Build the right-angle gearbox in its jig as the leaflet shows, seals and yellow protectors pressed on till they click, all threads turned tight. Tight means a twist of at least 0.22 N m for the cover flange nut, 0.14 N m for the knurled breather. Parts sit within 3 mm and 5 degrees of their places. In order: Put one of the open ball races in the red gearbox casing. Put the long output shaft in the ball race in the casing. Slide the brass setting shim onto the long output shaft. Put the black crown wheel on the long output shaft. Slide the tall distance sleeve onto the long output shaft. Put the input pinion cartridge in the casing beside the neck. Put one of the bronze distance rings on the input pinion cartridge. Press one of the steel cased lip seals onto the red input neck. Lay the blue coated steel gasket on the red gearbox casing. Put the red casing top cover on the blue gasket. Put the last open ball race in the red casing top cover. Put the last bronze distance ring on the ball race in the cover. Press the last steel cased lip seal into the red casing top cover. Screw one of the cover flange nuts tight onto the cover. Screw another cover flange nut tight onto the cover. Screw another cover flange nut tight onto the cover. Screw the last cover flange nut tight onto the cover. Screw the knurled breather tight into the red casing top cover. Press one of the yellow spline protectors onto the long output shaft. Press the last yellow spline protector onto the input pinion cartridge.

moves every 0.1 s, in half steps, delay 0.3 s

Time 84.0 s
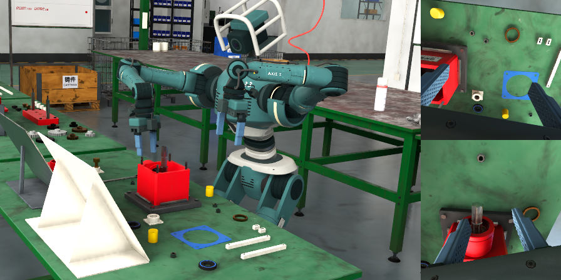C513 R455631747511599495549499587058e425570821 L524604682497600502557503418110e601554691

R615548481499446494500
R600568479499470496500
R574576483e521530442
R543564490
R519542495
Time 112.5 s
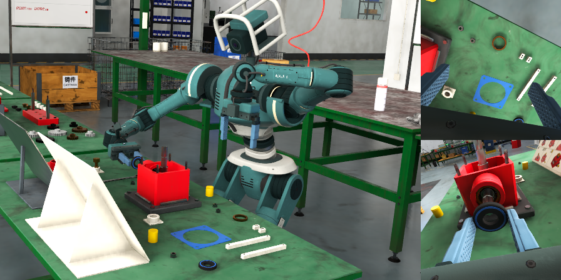C513 R446643745554517418417500445045e439628862 L528605679500600500570500429110e602555692

hold
hold
R500500498
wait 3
R507500488
R513500478500498500500
R516500474
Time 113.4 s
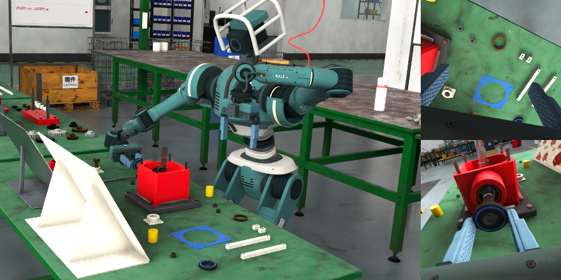C513 R446643745554517418417500445045e439628861 L528605679500600500570500429110e602555692

R515498476
R513500478
R512500481
R507500488
hold
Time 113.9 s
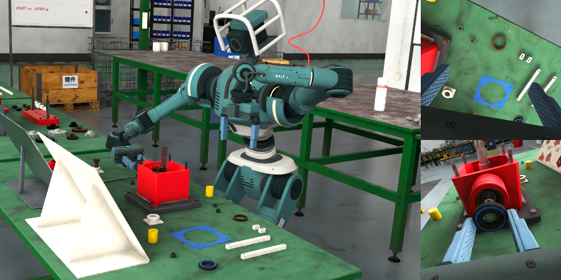C513 R449643740555517418417500444045e439629857 L528605679500600500570500429110e602554692

hold
R507500488
R515500476
R518500473
R515500478
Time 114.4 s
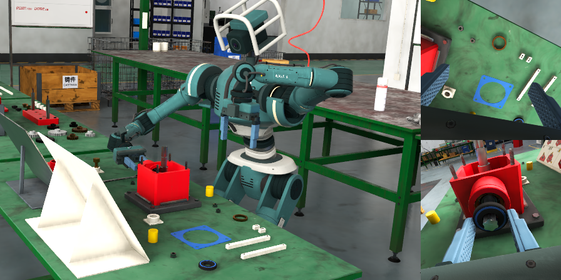C513 R451643737555518418417500444045e439630855 L528605679500600500570500429110e602554692

R512498483
R509500486
R506500490
hold
hold
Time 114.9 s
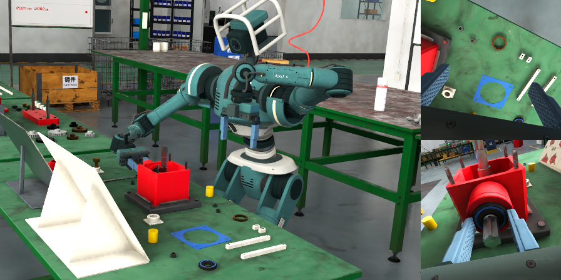C513 R455643732555518418417500444045e439631850 L528605679500600500570500429110e602555692

R506500490500500500510
R506500490500500500506
hold
hold
R507500496
R502500501
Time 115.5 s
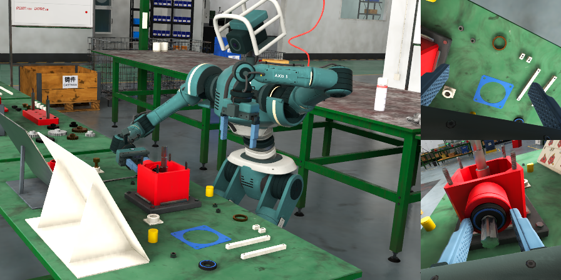C513 R454643732555517418417500444051e439631850 L528605679500600500570500429110e602555692

R500502508
R495506514
R493508512
R495504505
hold
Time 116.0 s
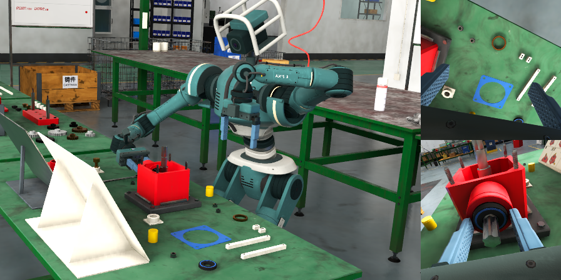C513 R454644733555517418417500444051e439631851 L528605679500600500571500429110e603555692

hold
R500500500500500500478
hold
hold
hold
hold
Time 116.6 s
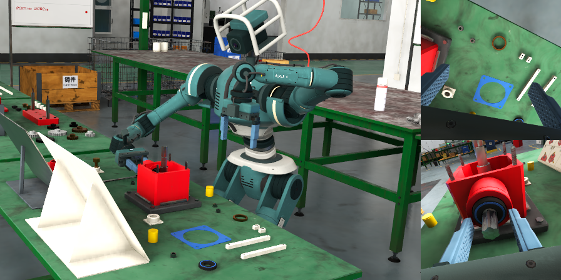C513 R453644734555517418417500444041e439631852 L528605679500600500570500429110e602555692

hold
R503500495
R507500488
R512500483
R512500481
R515500476
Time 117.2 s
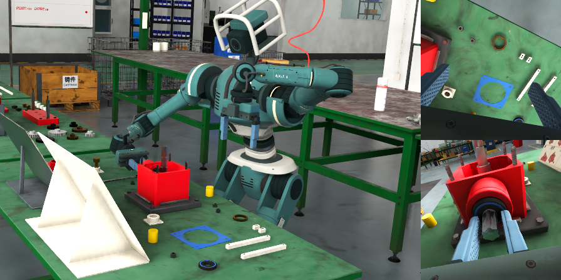C513 R454644733555517418417500444029e439631852 L528605679500600500570500429110e602555692

R518500471
R520500471
hold
hold
R512500483 L493512487500500500460
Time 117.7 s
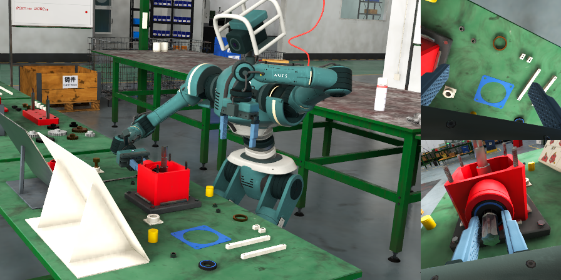C513 R455644732555518418417500444030e439632850 L527605680500600500570500429110e602554692

R503500495e496496501 L480522478500502500460
R485500524e495490524 L463538463500504500460
R465500553501500504500e496482546 L446550455500504500460
R450500577503496522500 L434562446500504500460
R447496582504490544500 L427572441500506500460
R450486577507482564500 L426580437498506500460
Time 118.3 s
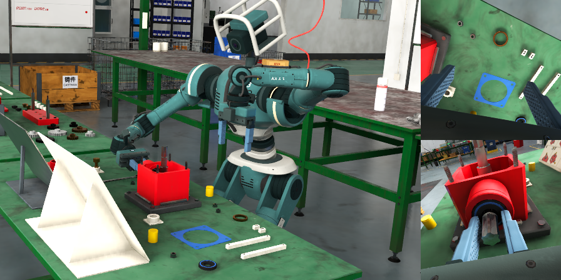C513 R453644735555518418417500444029e438630854 L523611674500600500569500428087e595555689

R454472574509476576500 L426582439499506502467e407534491
R455460570512468579500 L429584443499508502500e406544495
R458456567514462579500 L434588446e408554501
R459450563517456574500 L446588455498506500500e419558505
R461446562518452570500 L459580466e436556507
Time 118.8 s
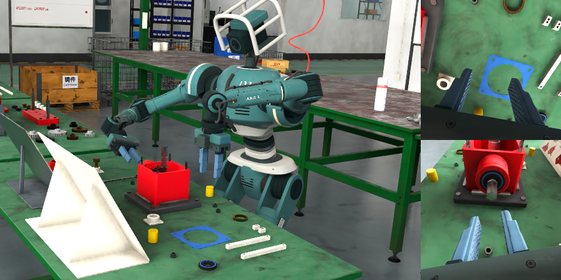C513 R440640755549548427435465433029e432612868 L504631659500600501565500424042e570563686

R463440562521446565500 L475558481499504502500e462540505
R463440560525442562500 L488538491
R464436558528438557500 L495518497
R464434558533436552500
R466432555535434545500e480446457 L500500500
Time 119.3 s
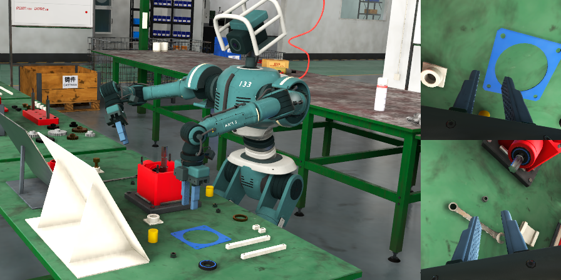C513 R428626772530584456499454411029e428599866 L493650650500600501562500421032e556575687

R469434550536436539500e484432467
R476446538531450528500e491438478 Le502502500
R484464526522466515500e496456484 Le502502500
R493482512512484507500e498478492
hold
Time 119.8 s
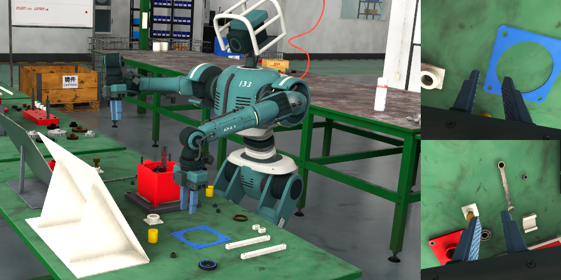C513 R419609786504600492562491422029e424585858 L493652650500600500562500421032e556576687

R500500500
hold
L500502500
L502512500
L504528499500502500500
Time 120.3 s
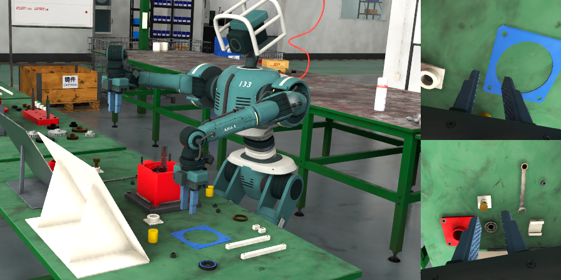C513 R417605789500600500570500428029e423582857 L493652650500600500562500421032e556576687

L506550499
L506564499
L504558501e495524503
R500500500500498500500 L502540500
L500520500
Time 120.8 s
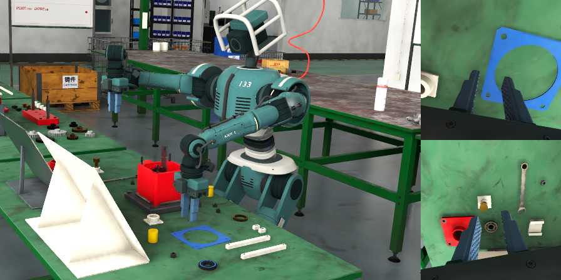C513 R418605789500600500570500428029e423582857 L494661650500600500561500421032e555581687

hold
hold
L500506502
L499510502
L499512502500502500500
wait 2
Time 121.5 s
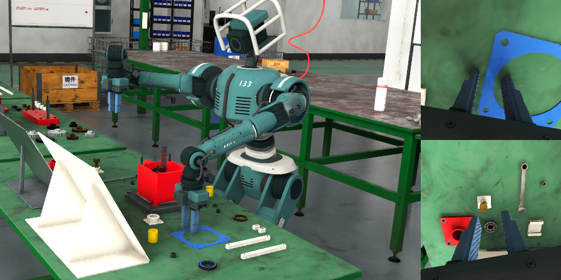C513 R418605789500600500570500429029e423582857 L495666650500600500561500421032e554583687

L499510502502500501468
hold
hold
hold
hold
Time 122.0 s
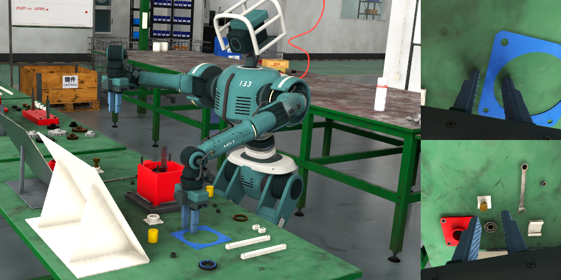C513 R418605789500600500570500429029e423582857 L495666650501600499561499421028e554584687

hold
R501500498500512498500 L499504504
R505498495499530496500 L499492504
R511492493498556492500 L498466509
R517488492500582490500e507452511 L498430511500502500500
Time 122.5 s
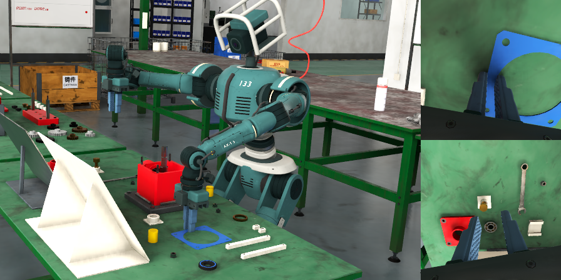C513 R418605789500600500570500428029e423582857 L495666650500600499561499420012e554583687

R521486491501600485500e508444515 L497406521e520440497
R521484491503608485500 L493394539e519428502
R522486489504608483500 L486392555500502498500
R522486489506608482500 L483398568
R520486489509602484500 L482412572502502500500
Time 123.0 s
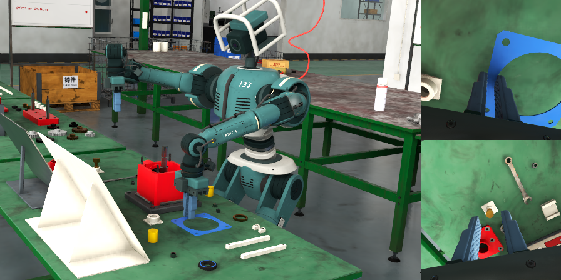C513 R422603787508600497511497401029e424574858 L494652654500600500560500420012e559572686

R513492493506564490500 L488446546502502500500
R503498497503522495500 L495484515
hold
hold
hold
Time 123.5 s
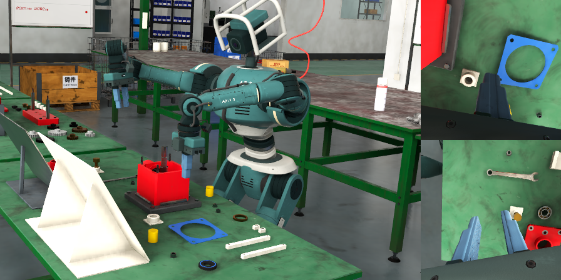C513 R426600785516599493438505421029e424573858 L490630668500600499559499419000e561562688

R500500500500498500500 L500502500500500500532
R496502501499482502500 L501512496
R493506504496462507500 L504526489
R487510507493434512500 L507548478
R484512510493412514500 L507566470
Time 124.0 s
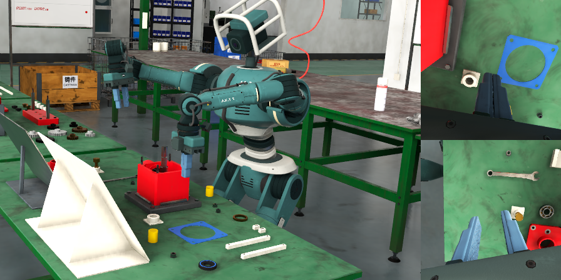C513 R426600785517598494440505420029e424573857 L489631667500600500559500419008e561562688

R480514511493400516500 L507576468500498500500
R479514509495396515500 L507572470e489536496
R480514511497396515500 L507556476e494526499
R480512511499402515500e501500506 L505536485
R484510510500420510500 L502518491
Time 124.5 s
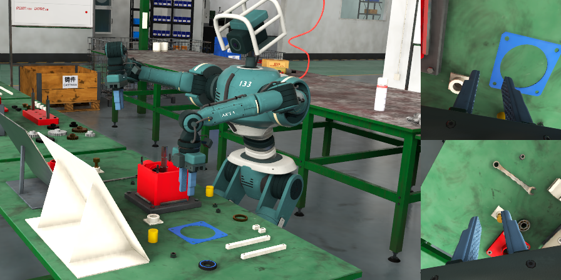C513 R422602786510599497496497400029e424575858 L491644662500600500559500419032e560570687

R489506505501444506500
R494504501501472504500
R500502500500490502500
hold
hold
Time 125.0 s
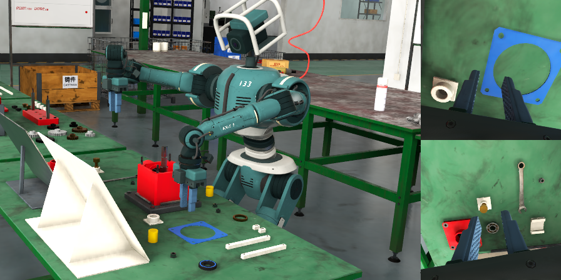C513 R418605789501600500569500428029e424576859 L492653658500600500559500419032e558574686

L500512500
L500526500
L500546502500500502500
L500558502
L502554500
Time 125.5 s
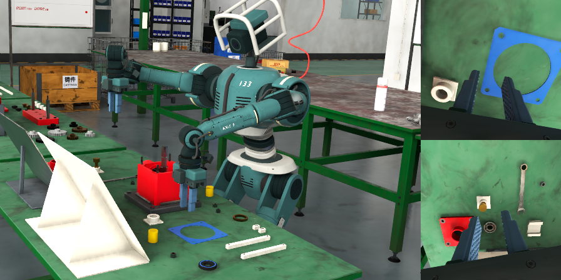C513 R418605789500600500571500429029e424576859 L492654658500600500559500419032e558575686

L500538500
L498518500
hold
L500502500
hold
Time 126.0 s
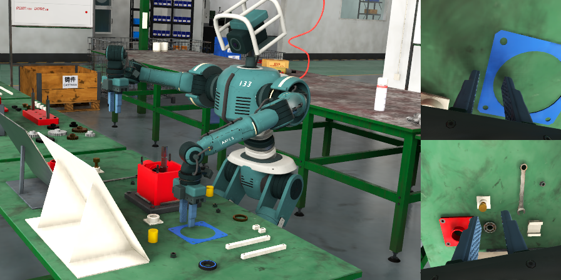C513 R418605789500600500570500429029e424576859 L493666658500600500559500419032e557581686

L500502500500500500468
hold
hold
hold
hold
hold
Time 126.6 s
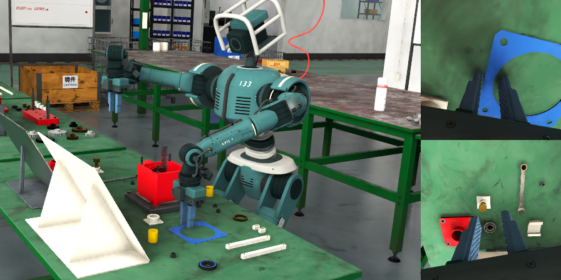C513 R418605789500600500570500429029e424576859 L493666658500600500559500419014e557582686

hold
hold
R513498495497498503500 L500488502
R532496488493498506500 L500470502
R561490480488496509500 L499436504e510458500
R586484472484492512500 L497412515
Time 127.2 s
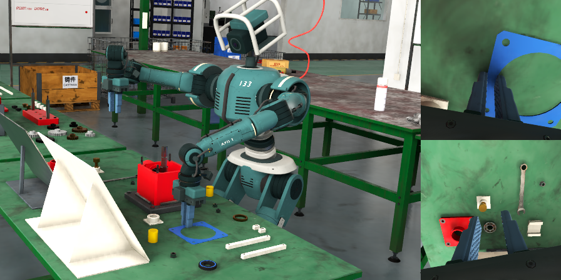C513 R419605788499600499571500429029e424576859 L492666659500600500559500419012e557581686

R605482467481490517500 L493392532500502498500
R615480463480490519500e495478470 L489388548
R611482464479492517500e496470458 L484390563502502500500
R599484467483492514500e496468448 L480396574502502500500
R575488476488494511500 L476404582
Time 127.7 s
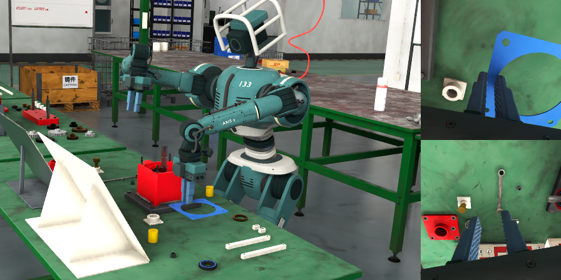C513 R438602782488598486575499434029e424575858 L491646663500600500559500419012e560571686

R548492485491496506500 L471412589500502498500e485446524
R521496493 L466424594e476450528
R506498499498498500500 L460432600500504500500e466456530
R500500500 L452444604e455464535
L446456605e442472540
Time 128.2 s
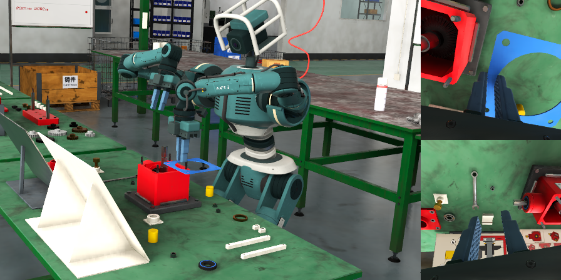C513 R458599776479594473578500438029e423568846 L483618686500600500558500418012e558553692

L436476605500502498500e431482547
L432494598e427494548
L444516577e437508537
L459534553e456514525
L479550523e475520508
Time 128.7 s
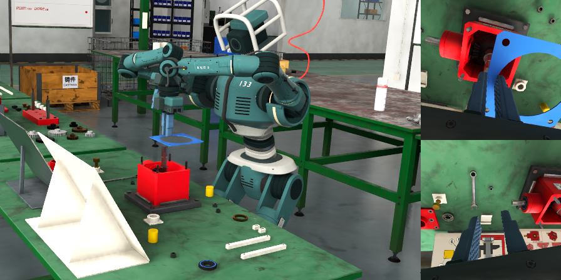C513 R458599776479594473579500438029e423568846 L468609713500600500556499417012e542547703

L491560506e487524497
L500554500e494524491
L502538500e497514495
L500520500
L500506500
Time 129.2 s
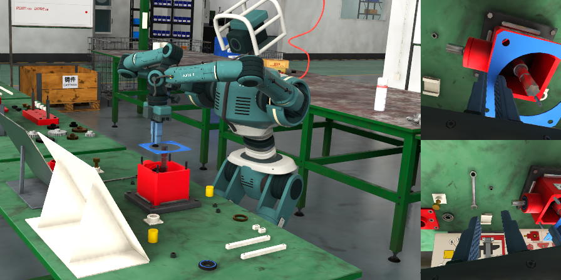C513 R458599776479594473579500438029e423568846 L462621720500600500556500417012e535553705

hold
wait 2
L499512496498502500500
L499526494
L499532496
L500524500
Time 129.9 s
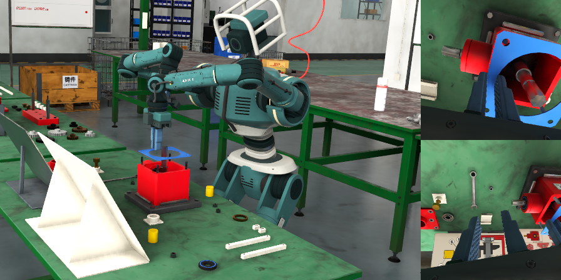C513 R458599776479594473579500438029e423568846 L462624720500600500556500417012e535553705

L500514500
hold
hold
hold
L500508500
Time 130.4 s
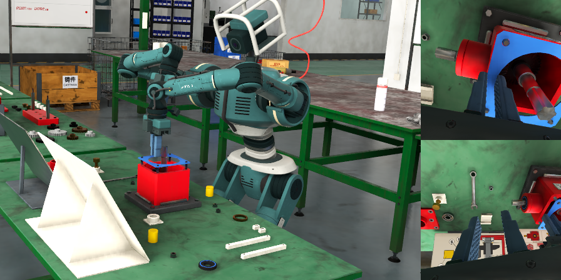C513 R458599776479594473579500438029e423568846 L462630720500600499555500416012e534556704

L500518500
L500526500
L500522500
L500512500
L500504500
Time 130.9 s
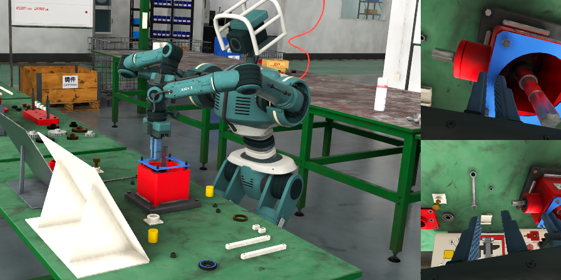C513 R458599776479594473579500438029e423568846 L462633720500600499555500416012e534558703

hold
hold
L500500500500500500512
hold
hold
hold
